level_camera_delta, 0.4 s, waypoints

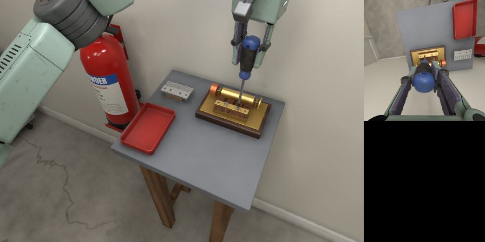R 126 319 425, 0 100 0, -81 0 58, 31. Base. Camera 547, -4 78 62, 100 5 0

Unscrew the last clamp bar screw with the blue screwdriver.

R499508499500528500491
